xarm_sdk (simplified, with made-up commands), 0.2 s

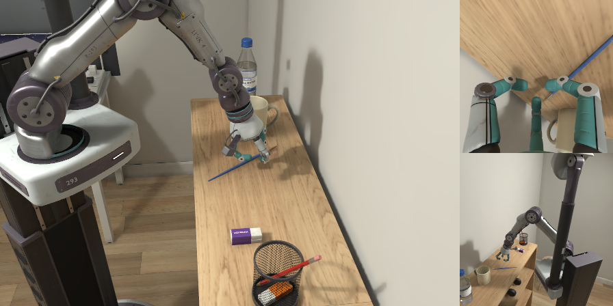R 349 338 1102, 22 26 -94, -93 35 -12, 27, tips 0 -20 112, 18 10 111, -18 10 111. Camera 798 -318 1679, -52 63 -58, 77 63 0
arm.set_servo_cartesian([349.0, 337.6, 1101.9, -172.5, 18.3, -108.3])
arm.set_gripper_position(195)
arm.move_thumb(0.0, -20.5, 111.5)
arm.move_index(17.7, 10.2, 111.4)
arm.move_middle(-17.6, 10.2, 111.4)

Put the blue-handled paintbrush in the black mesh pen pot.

arm.set_servo_cartesian([319.2, 367.5, 1090.7, -177.6, 5.9, -102.9])
arm.set_gripper_position(196)
arm.move_thumb(0.0, -20.6, 111.5)
arm.move_index(17.5, 10.5, 111.4)
arm.move_middle(-17.5, 10.5, 111.3)
